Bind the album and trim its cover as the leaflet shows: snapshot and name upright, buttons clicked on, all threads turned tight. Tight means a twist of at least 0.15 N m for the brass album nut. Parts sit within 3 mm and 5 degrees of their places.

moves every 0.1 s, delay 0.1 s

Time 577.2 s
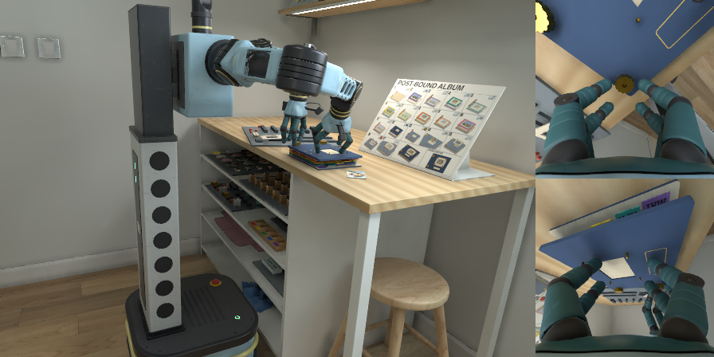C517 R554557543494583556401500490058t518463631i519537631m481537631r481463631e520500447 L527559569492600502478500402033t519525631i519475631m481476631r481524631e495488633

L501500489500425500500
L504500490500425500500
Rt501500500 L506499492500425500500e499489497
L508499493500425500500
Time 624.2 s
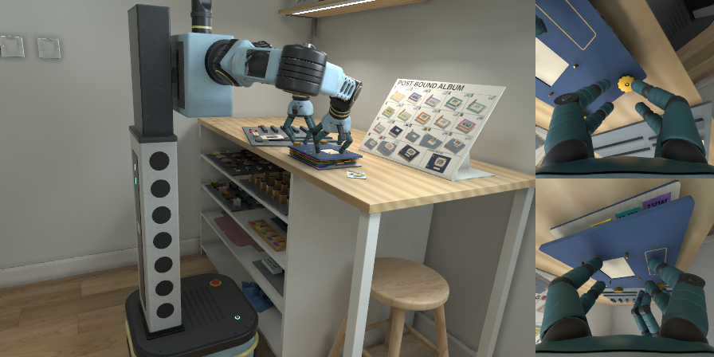C517 R554557543495583556401501490058t519464631i519538631m481537631r481463631e520500447 L533558572502600507404500529028t519518629i519474631m481476631r481524631e496491634

L499498501t500499500
L499492500t501492499e499492500
Ri500499501 L499487500500497500500
L497483501500480500500
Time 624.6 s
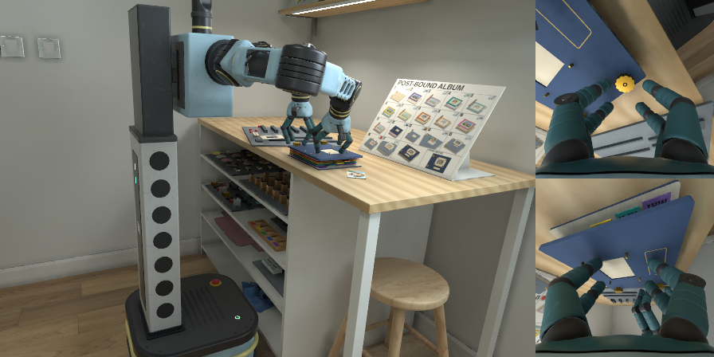C517 R554557543495583555401500490058t518463631i519537631m481537631r481463631e520500447 L533558573503600508404500529036t518527632i519475631m481476631r481524631e495490634

L494482501500460500500t500498499
L491480500500445500500
L490480499500438500500
Ri500499501 L490485497500435500500
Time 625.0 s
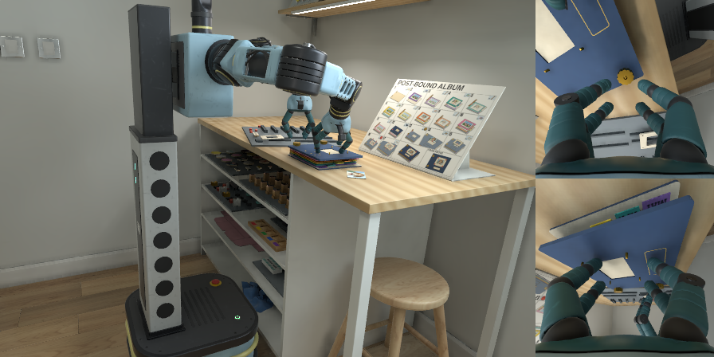C517 R554557543494583555401500490058t518463631i519537631m481537631r481463631e520500447 L531553573500600508400500496033t518524631i519475631m481476631r481524631e495487634

Rt500499501 L491492496500434501500
L492497495500434501500
L493499493500434501500e499493498
L494500492500434500500
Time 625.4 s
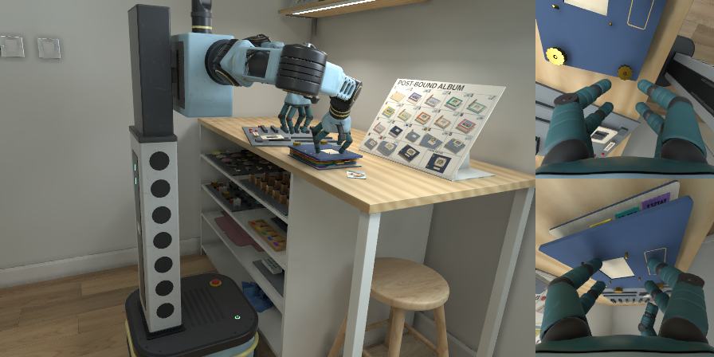C517 R554557543495583555401500490058t518463631i519537631m481537631r481463631e520500447 L528549571494600505434500425033t518524631i519475631m481476631r481524631e494484634

L496500491500434500500
Rt501499500 L498500491500434500500
L500500491500434501500
L502500491500433501500
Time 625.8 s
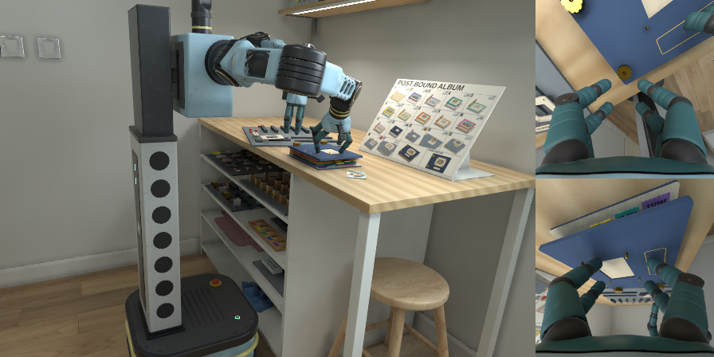C517 R554557543495583555401500490058t518463631i519537631m481537631r481463631e520500447 L527549568492600500501500400033t518524631i519475631m481476631r481524631e494482634

L503500492500433500500
L505500492500434500500
L506500494500434500500
L507500495500434500500e497485495
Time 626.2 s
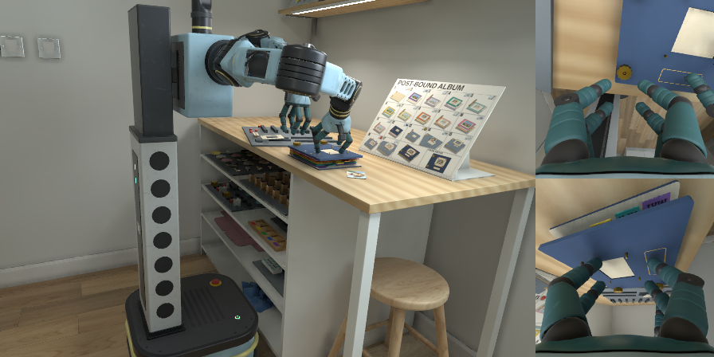C517 R554557543494583555401500490058t519463631i519537631m481537631r481463631e520500447 L528549565494600494568500427033t518524631i519475631m481476631r481524631e494480633

L507500496500437500500
L506500498500454500500
hold
L501500500500489500500
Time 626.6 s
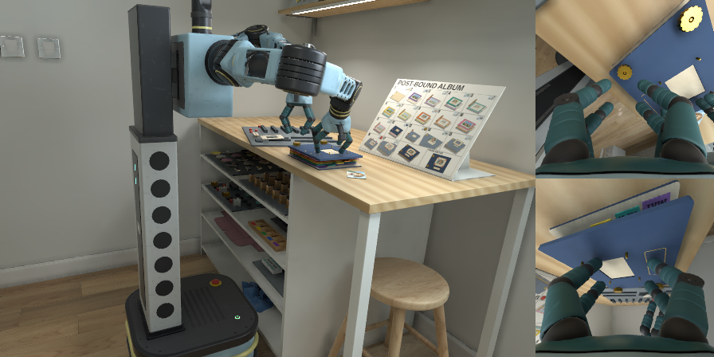C517 R554557543494583555401500490058t519463631i519537631m481537631r481463631e520500447 L530549564499600492598500480033t518524631i519475631m481476631r481524631e493476632

hold
Rt500498500
hold
R499503501 L500499501500501500500
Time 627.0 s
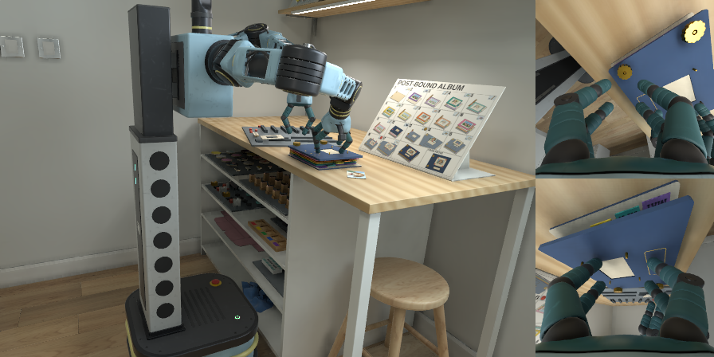C517 R554557543494583555401500490058t518463631i519537631m481537631r481463631e520500447 L531549564499600491599500486033t518524631i519475631m481476631r481524631e493475632

R499491501 L500495504501504498500
R499478501t501499500 L500490508502508496500
R499468501 L500484513504513493500
R498465500t500501500i500501500 L499480516506517491500
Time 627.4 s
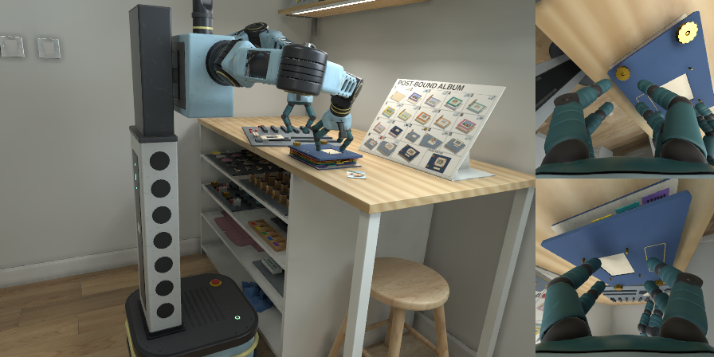C517 R555553543494583555401500490058t519462631i519536632m481537631r481463631e519499447 L531547565502600493598497479033t518524631i519475631m481476631r481524631e491473633

R497474501 L499477518507520490500
Ri500501499 L499476518507522490500
L500475518507523489500
L500475518507523489500
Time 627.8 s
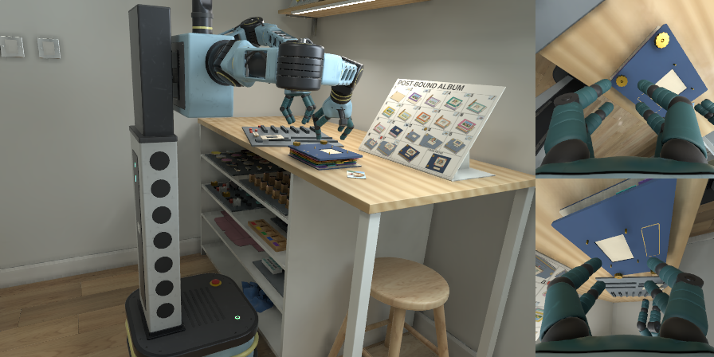C517 R554546543494583556401500490058t519462631i519537631m481537631r481463631e519498447 L532540570511599498591489460033t518524631i519475631m481476631r481524631e489470636

R499499500 L499475517508522489500
L498475515508522489500
L497475514508522489500
L496476513507522489500
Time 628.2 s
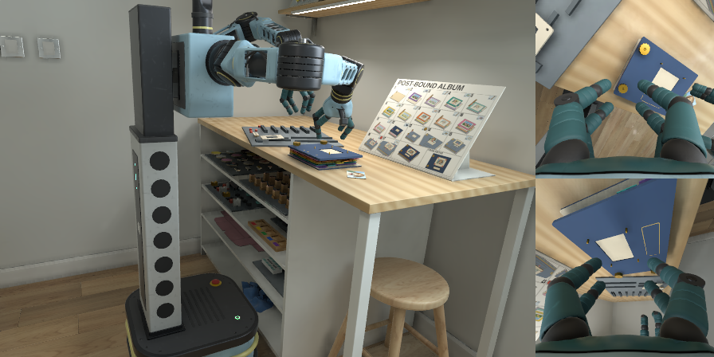C517 R554546543494583556401500490059t519462631i519537631m481537631r481463631e519498447 L532531576525597502574482435033t518524631i519475631m481476631r481524631e482464641

L495476512507522489500
L494476511507522489500
L493477510508522489500
L492477509508522489500
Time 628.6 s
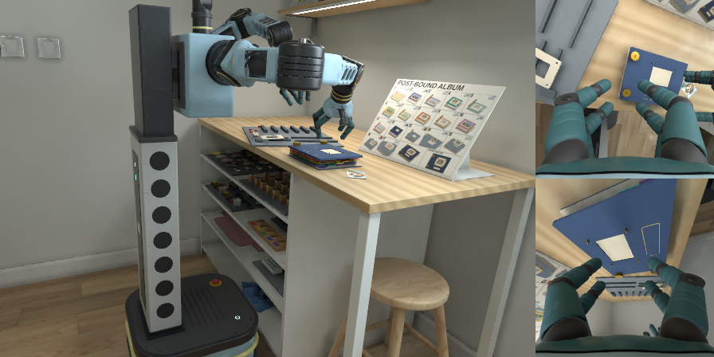C517 R554546543494583556401500490059t519462631i519537631m481537631r481463631e519498447 L531524580538593502553480418033t518524631i519475631m481476631r481524631e477461647

L491478507507522489500
L490479506507522489500e480493515
L488480505507522489500
L487481504508523489500
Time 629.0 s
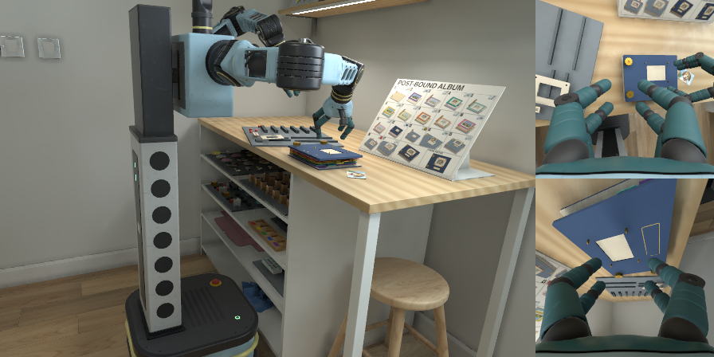C517 R554546543494583556401500490059t519462631i519537631m481537631r481463631e519498447 L529517582549587498528482406033t518524631i519475631m481476631r481524631e470459652

L486482503508523490500
L485483502507522490500
L483485501507522489500
L482486500507522489500
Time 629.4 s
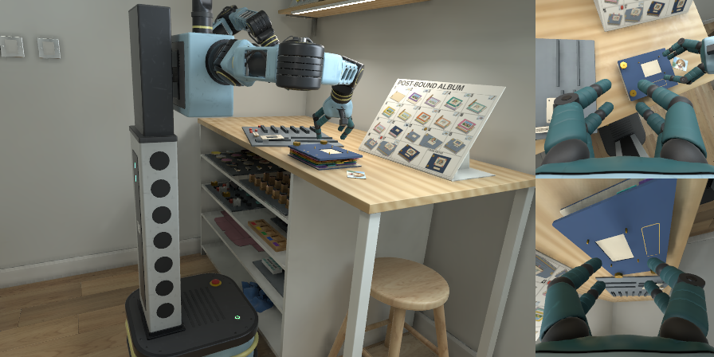C517 R554546543494583556401500490059t519462631i519537631m481537631r481463631e519498447 L524511582558581491502488401033t518524631i519475631m481476631r481524631e464459657

L481487499507522489500
L481489498507520490500
L483491498506517492500
L486493498504514494500
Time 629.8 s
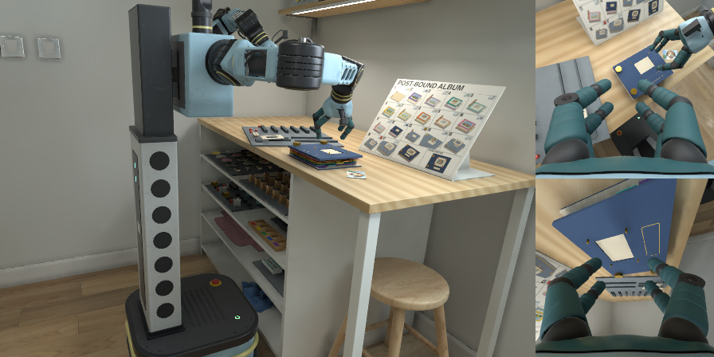C517 R554546543494583556401500490059t519462631i519537631m481537631r481463631e519498447 L519507582564575483479497402033t518524631i519475631m481476631r481524631e458460662

L491495499503509496500
hold
L497499500
hold
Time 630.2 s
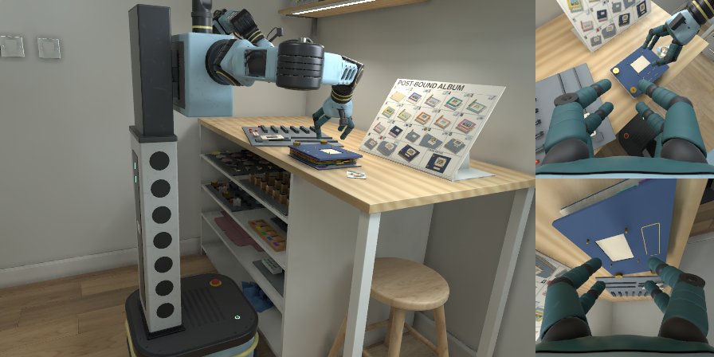C517 R554546543494583556401500490059t519462631i519537631m481537631r481463631e519498447 L517506581565573480471500404033t518524631i519475631m481476631r481524631e456461664

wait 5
L498499500
hold
hold
hold
Rt500499500i500501500m500502500r500498500
Rt500492502i500508502m500509502r500491502
Rt500482502i500519502m500519502r500481502
Rt500477500i500525500m500525500r500475500
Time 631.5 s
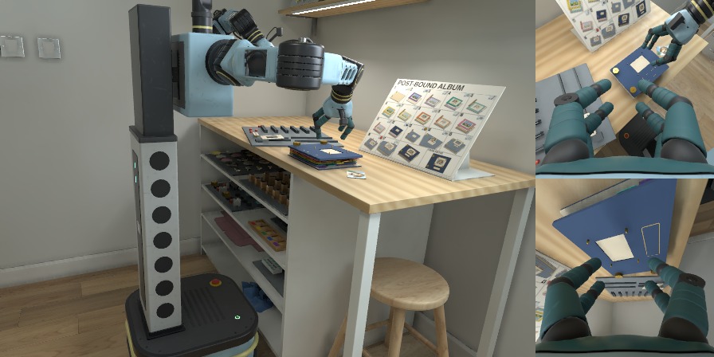C517 R554546543494583556401500490063t519460632i519539631m481539632r481461631e519498447 L517506581565573480471500404033t518524631i519475631m481476631r481524631e456461664

Rt500480498i500521498m500521498r500479498
Ri500513498r500487498
hold
hold
